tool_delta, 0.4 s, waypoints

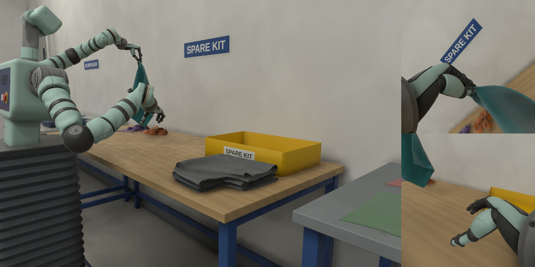R -218 149 1255, -40 77 50, 73 -7 68, 70, tips 12 -2 105, 18 81 105, 4 81 105. L -343 -143 1691, 31 91 28, -67 42 -61, 0, tips 13 -35 104, 18 -41 105, 4 -41 106. Base. Camera 349, 0 16 99, 100 0 0

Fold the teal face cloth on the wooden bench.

R500500500t500500499i500500500m500500500 L500500500500500500500t504471485i497518491m500512493 B495413500
